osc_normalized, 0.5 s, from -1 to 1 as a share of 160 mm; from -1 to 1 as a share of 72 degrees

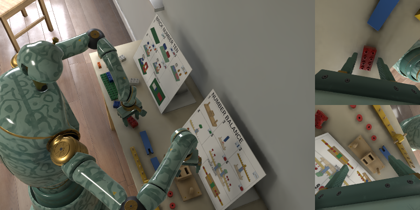R 456 -418 164, 1 0 -100, -81 58 0, 110. L 430 -24 20, 1 0 -100, -99 -14 -1, 55. Base. Camera 94 -888 1374, 29 52 -80, 86 -51 -2

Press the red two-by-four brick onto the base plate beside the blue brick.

[0.000, 0.000, 0.000, 0.000, 0.000, 0.000, -1.00, 0.000, 0.001, 0.000, -0.004, -0.004, 0.000, 1.00, 0.000, 0.000, 0.000]
